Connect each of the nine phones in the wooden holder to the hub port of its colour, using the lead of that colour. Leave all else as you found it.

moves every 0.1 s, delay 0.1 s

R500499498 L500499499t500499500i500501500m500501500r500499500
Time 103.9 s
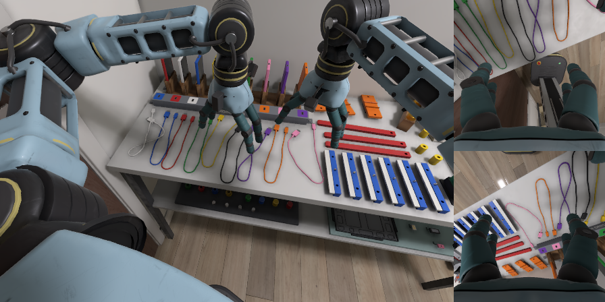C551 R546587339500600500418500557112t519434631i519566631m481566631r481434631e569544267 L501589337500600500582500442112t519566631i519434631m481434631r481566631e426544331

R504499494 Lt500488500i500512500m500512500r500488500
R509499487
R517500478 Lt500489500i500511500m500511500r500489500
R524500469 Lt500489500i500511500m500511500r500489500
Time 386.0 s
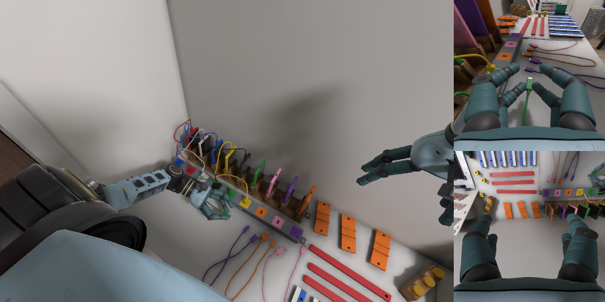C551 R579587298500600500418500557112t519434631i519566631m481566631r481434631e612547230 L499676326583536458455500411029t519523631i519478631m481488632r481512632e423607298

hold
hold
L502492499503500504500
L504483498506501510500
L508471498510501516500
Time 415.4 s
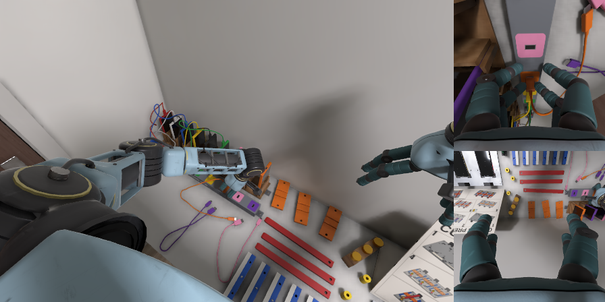C551 R579587298500600500418500557112t519434631i519566631m481566631r481434631e612547231 L502681353473595515442496419029t519528631i519483631m481488631r481516632e449597322

L496509500492500483500
L497509500494500487500
L497507500496500493500
L499504500i500498500
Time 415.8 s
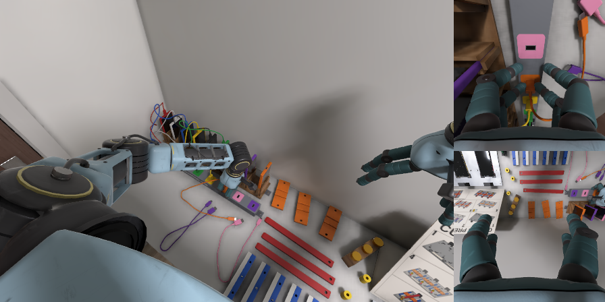C551 R579587298500600500418500557112t519434631i519566631m481566631r481434631e612547231 L502682353490599506442500418029t519528631i519483631m481488631r481516632e442596322

L500500499
L500498499i500497499
Li500499499
hold
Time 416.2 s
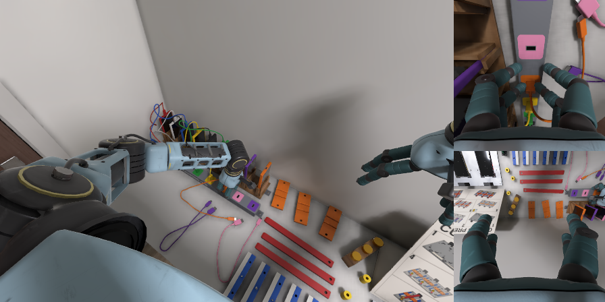C551 R579587298500600500418500557112t519434631i519566631m481566631r481434631e612547231 L501681352491599505442499418031t519528631i519481631m481488631r481516632e442596321

Li500501500
hold
Lm500506498r500493498
Lm500494499r500508500
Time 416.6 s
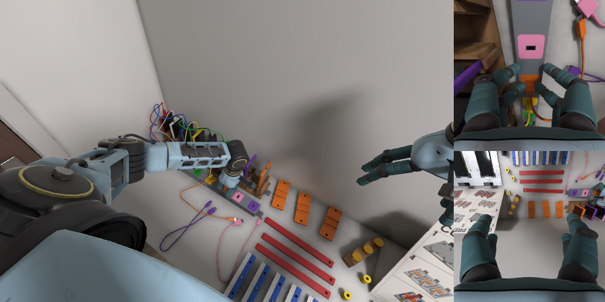C551 R579587298500600500418500557112t519434631i519566631m481566631r481434631e612547230 L501681352491599505442499418031t519528631i519481631m481488631r481516632e442596321

Lm500495499r500507500
Lm500495499r500506499
Lm500495500
Lm500498501r500500499
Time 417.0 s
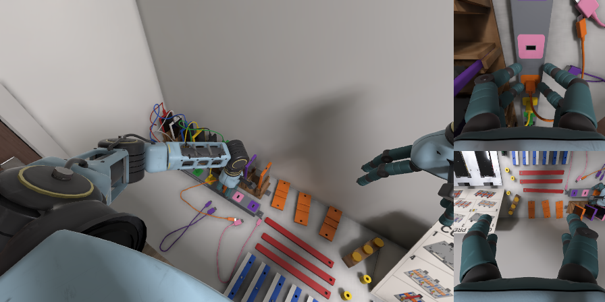C551 R579587298500600500418500557112t519434631i519566631m481566631r481434631e612547230 L501681352491599505442499418031t519528631i519481631m481482630r481522631e442596321

Lr500499500
hold
Lm500501500r500499500
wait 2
L500490497500500499500t500495500m500499500r500497500
L500481494499500497500
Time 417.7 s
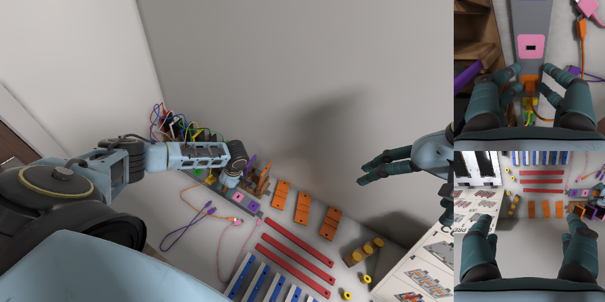C551 R579587298500600500418500557112t519434631i519566631m481566631r481434631e612547230 L501681352491600505442499418030t519528631i519481631m481481631r481521631e441595321

L499472489495499492500t500495500r500498500
L498470483491498487500t500495500
L496475478487497481500t500498499i500502499m500503499r500497499
L495482475484497477500t500494498i500510497m500511497r500490497
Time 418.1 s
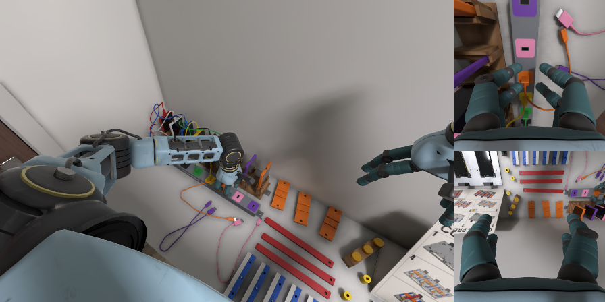C551 R579587298500600500418500557112t519434631i519566631m481566631r481434631e612547230 L501671347505600496444500417023t519521631i519481631m481481631r481519631e431591321

L494488475483496475500t500498499i500503499m500503499r500497499
L493492475483495474500t500494499i500508498m500508498r500492498
L493496476483493473500t500500502i500494502m500494502r500505502
L493500476484492473500i500494502
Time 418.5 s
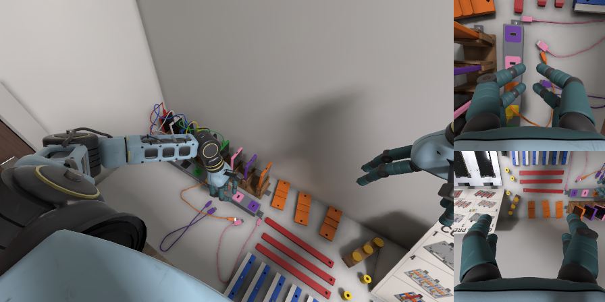C551 R579587298500600500418500557112t519434631i519566631m481566631r481434631e612547230 L500668337536591477448499414013t519517630i519488629m481487629r481513629e418587317

L494505476486489473500t500502501
L494510477488487473500t500501500
L494515479489485474500r500502500
L494519483491483475500
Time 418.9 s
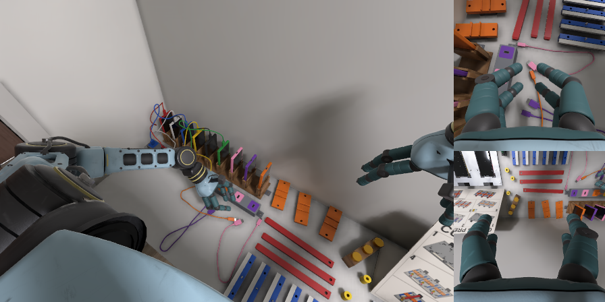C551 R579587298500600500418500557112t519434631i519566631m481566631r481434631e612547230 L499670329566569471461499408021t519519631i519481631m481481631r481518631e410588309

L496522488492482475500
L498524492494482476500
L500523495496483478500
L501521497498485482500
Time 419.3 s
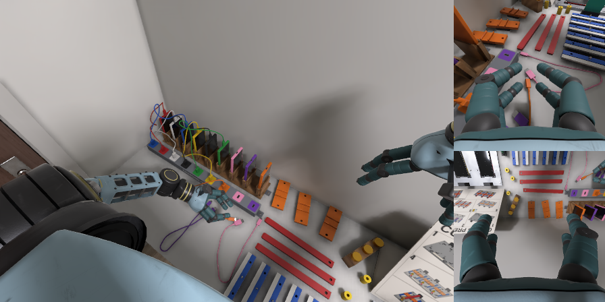C551 R579587298500600500418500557112t519434631i519566631m481566631r481434631e612547230 L498678327588544483481499402021t519519631i519481631m481481631r481519631e412601295

L501516498499489486500
L502512498499492490500
hold
L501503499
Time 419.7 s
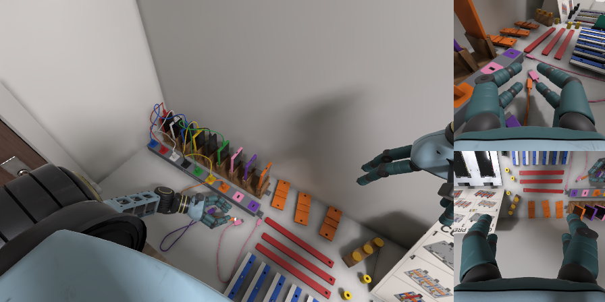C551 R579587298500600500418500557112t519434631i519566631m481566631r481434631e612547231 L499682327595531493492499400021t519519631i519481631m481481631r481519631e418608288

L500500499
hold
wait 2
L503501499t500499500i500501500m500502500r500499500
L505503498500501499500t500496499i500506498m500507498r500493498
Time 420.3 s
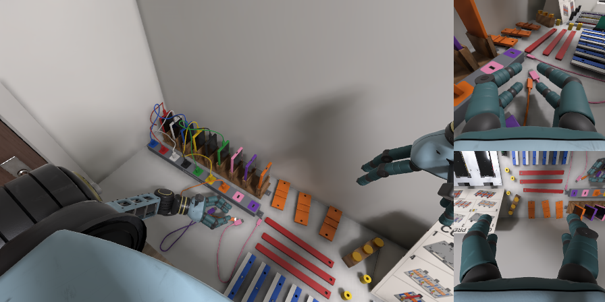C551 R579587298500600500418500557112t519434631i519566631m481566631r481434631e612547231 L499683327595531493493499400021t519519631i519481631m481481631r481519631e418608288

L508505498500502499500t500499500i500501500m500501500r500499500
L509507499501503500500t500495499i500507498m500507498r500493498
L507509500t500500501i500499501m500499501r500501501
L504509502
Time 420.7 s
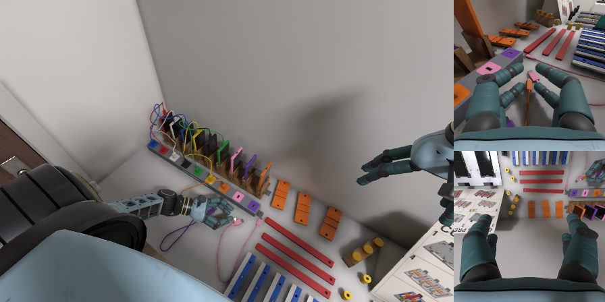C551 R579587298500600500418500558112t519434631i519566631m481566631r481434631e612547231 L501685327595530491490500400014t519515631i519485630m481486630r481515630e423611289

L502507503500500500500m500497501
L501504503t500501500
hold
hold
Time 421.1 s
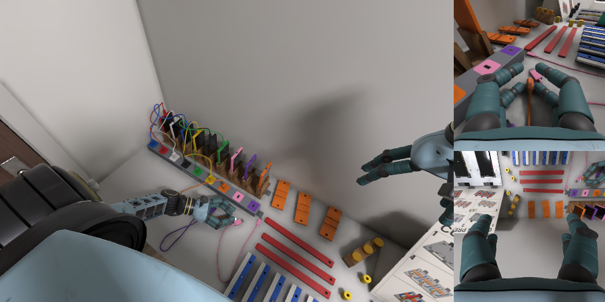C551 R579587298500600500418500557112t519434631i519566631m481566631r481434631e612547231 L502687328595530490490500401017t519517631i519483631m481484631r481516631e426612290

L500500499
hold
hold
Lt500506500i500494500m500507500r500493500
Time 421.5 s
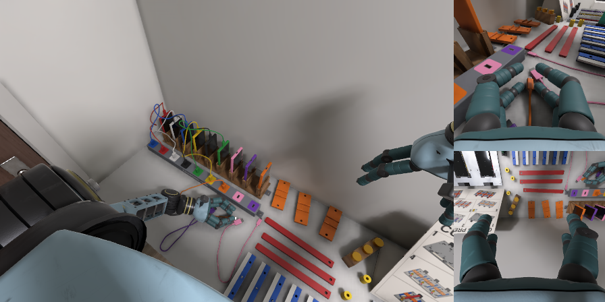C551 R579587298500600500418500557112t519434631i519566631m481566631r481434631e612547231 L502687328595531490490500401017t519517631i519483631m481483631r481517631e426612290

Lm500513495r500487495
hold
Lm499508496r499492496
Lm498507497r499492497
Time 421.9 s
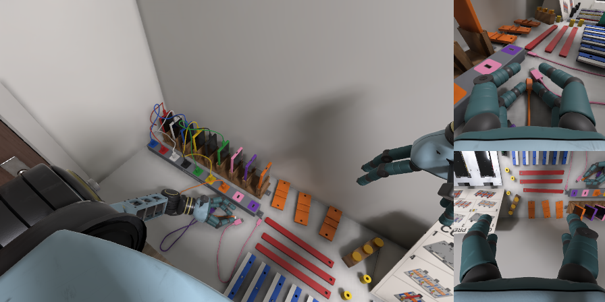C551 R579587298500600500418500557112t519434631i519566631m481566631r481434631e612547231 L502687328595531490490500401028t519522631i519478631m481488630r481512630e426612290

Lm498507497r499492497
Lm498507497r499492497
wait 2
L499496499
L499492499
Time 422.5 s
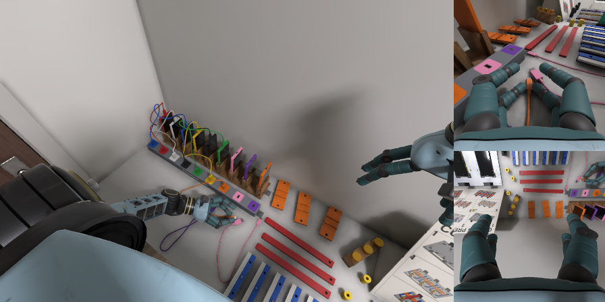C551 R579587298500600500418500557112t519434631i519566631m481566631r481434631e612547231 L502687328595531490490500401029t519523631i519477631m481487630r481512630e426612290

L498485499500501501500
L497479499500501503500
L497477498501502503500
L498478497501502503500
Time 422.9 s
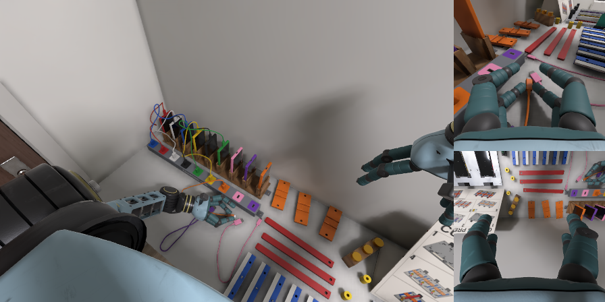C551 R579587298500600500418500557112t519434631i519566631m481566631r481434631e612547231 L501682328594533490489500401029t519523631i519477631m481487630r481512630e419608290

L498483497
L499487497500501502500
hold
hold
